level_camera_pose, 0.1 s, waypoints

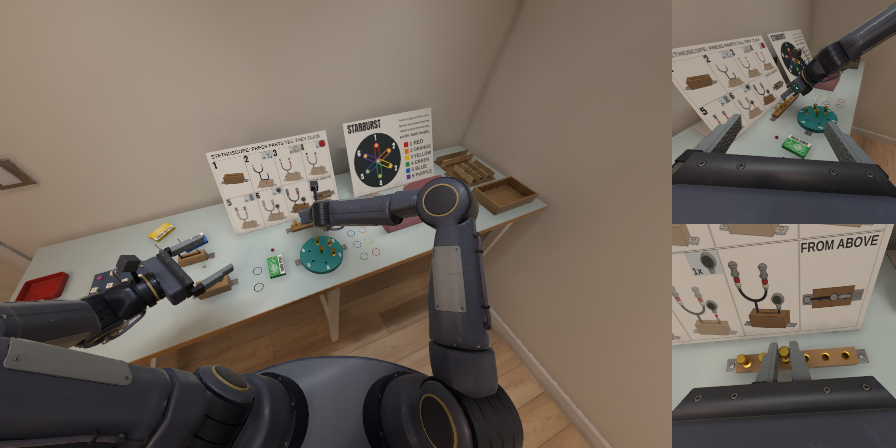R -91 607 589, -27 69 67, 93 0 38, 14. L -302 469 314, 59 24 78, 77 12 -62, 110. Base. Camera 673, 0 75 66, 100 0 0
R477652397473569567593500538014 L425617329559524578577512438110 B500500500

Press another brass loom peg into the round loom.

R477648397473568568593500537000 B501500500
